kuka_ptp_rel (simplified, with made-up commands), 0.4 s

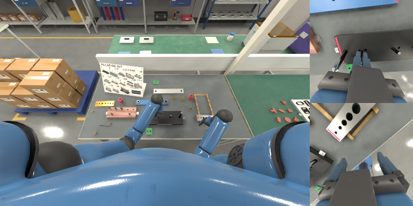R joints 35 -9 121 0 -112 0, 318 -382 99, 0 0 -100, -57 -82 0, 94. L joints -33 11 95 0 -106 18, 433 -13 83, -1 0 -100, -26 -97 0, 8. Torso joints 759. Base. Head 0 60. Camera 97 0 848, 50 0 -87, 0 -100 0

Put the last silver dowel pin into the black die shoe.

R: PTP_REL {A1 -0.02, A2 0.04, A3 -0.06, A4 -0.01, A5 0.00, A6 0.01}
L: PTP_REL {A1 -1.80, A2 0.58, A3 -2.06, A4 0.01, A5 1.47, A6 1.79}
L: GRIP(0.2)
